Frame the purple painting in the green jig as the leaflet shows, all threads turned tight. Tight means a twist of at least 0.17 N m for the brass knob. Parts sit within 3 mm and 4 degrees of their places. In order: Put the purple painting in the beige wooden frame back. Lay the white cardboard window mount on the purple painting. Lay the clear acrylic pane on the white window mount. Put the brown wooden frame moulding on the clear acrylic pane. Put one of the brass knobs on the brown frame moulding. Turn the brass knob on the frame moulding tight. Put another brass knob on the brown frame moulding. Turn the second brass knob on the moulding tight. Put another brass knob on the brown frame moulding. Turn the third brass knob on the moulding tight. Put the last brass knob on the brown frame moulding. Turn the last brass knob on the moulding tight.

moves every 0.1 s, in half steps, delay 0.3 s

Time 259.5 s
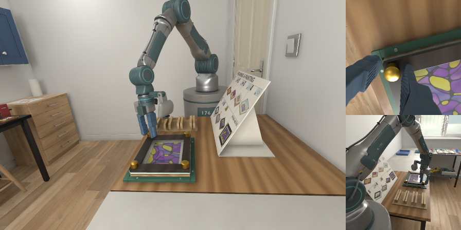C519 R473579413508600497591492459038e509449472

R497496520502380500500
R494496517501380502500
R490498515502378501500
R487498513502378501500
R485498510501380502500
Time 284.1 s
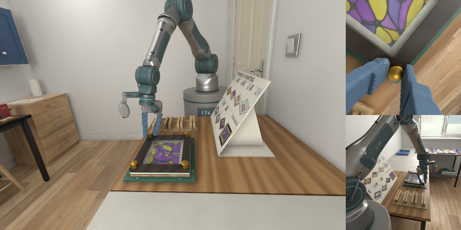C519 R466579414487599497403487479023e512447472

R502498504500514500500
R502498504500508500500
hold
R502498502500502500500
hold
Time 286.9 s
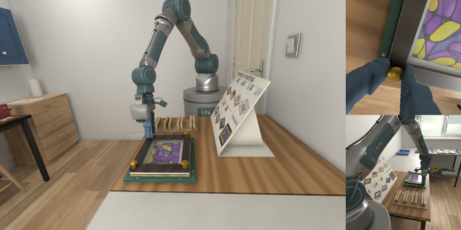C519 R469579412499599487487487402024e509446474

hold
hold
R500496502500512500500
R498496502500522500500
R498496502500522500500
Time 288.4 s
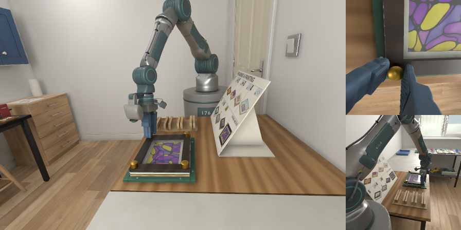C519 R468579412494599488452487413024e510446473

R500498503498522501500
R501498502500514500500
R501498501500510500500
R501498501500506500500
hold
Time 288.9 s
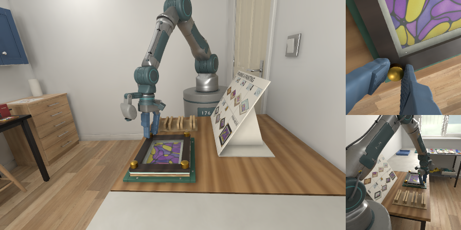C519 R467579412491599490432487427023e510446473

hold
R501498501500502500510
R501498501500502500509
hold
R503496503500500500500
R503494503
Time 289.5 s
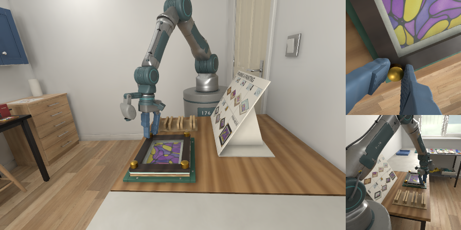C519 R467579412491599490431487429027e510446473

R501490501
R501478501500500500504
R500462500
R501444501501500499508
R504426507503500497500
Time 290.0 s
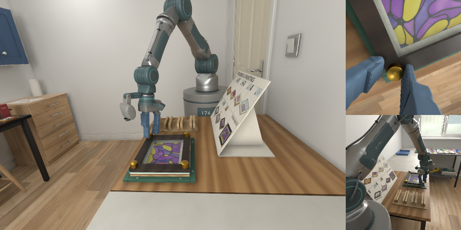C519 R467578412491599491430487429032e511445474

R508408511504500496507
R513398519507500493500
R515400521510500490505
R515408521510500490500
R514428517509500492500
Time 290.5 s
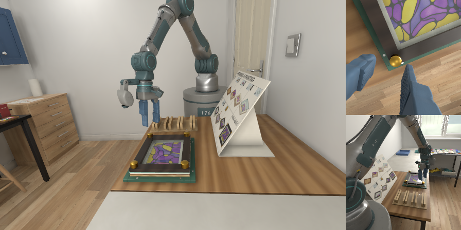C519 R468561414493600493430490429047e516436481

R510450513
R506472509504500499500
hold
R503496500501500499503
hold
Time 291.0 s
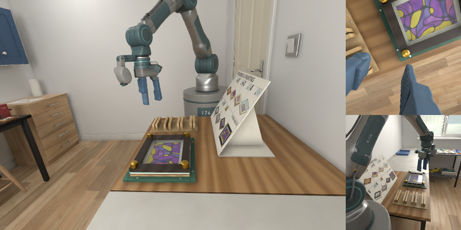C519 R470542418500600499430499429052e519431486

hold
hold
hold
hold
hold
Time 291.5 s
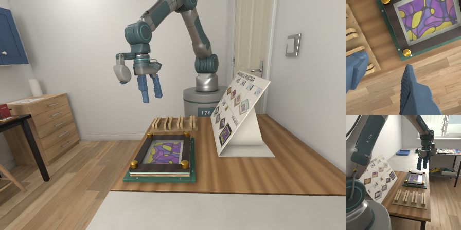C519 R471542418500600500430500429055e519431486

hold
hold
hold
hold
hold
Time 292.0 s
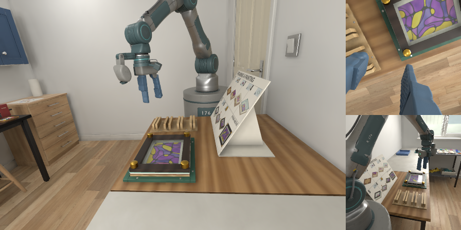C519 R471542418500600500430500429055e519431486

hold
hold
hold
hold
hold
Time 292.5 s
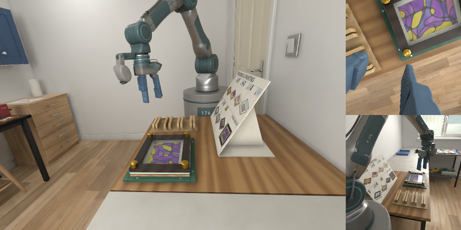C519 R471542418500600500430500429055e519431486

done
